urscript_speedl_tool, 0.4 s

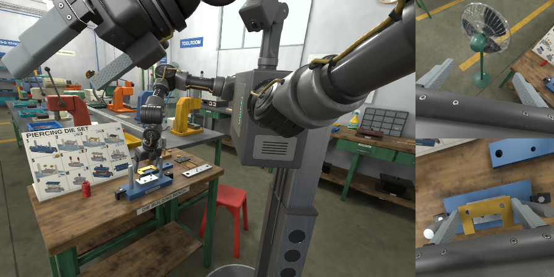R -273 428 869, -25 94 23, 68 0 73, 93. L -169 6 256, -80 60 -3, 8 15 99, 110. Base. Camera 536, 2 29 96, 100 -6 0

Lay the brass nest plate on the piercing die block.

speedl(in_tool([-0.005, -0.001, 0.012, 0.00, 0.00, 0.00]), a=5) # right
rq_move(61) # right
speedl(in_tool([-0.001, 0.000, -0.001, 0.00, 0.00, 0.00]), a=5) # left
rq_move(0) # left
set_base([0.000, 0.000, 0.000])
